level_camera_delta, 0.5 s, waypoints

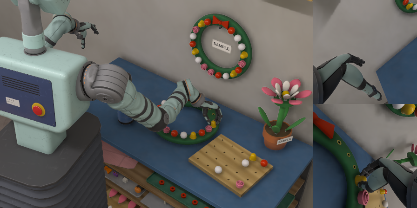R 242 1290 1476, 17 94 -29, 98 -11 18, 14, tips 9 24 104, 18 50 105, 5 52 106. L -293 1051 1757, 14 97 22, -53 26 -81, 81, tips 13 10 103, 18 -89 104, 3 -90 105. Base. Camera 2021, 0 63 78, 100 0 0

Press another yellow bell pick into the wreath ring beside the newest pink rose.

R499501499500500500487t500499500i500500500m499500500 L500500500 B500500500
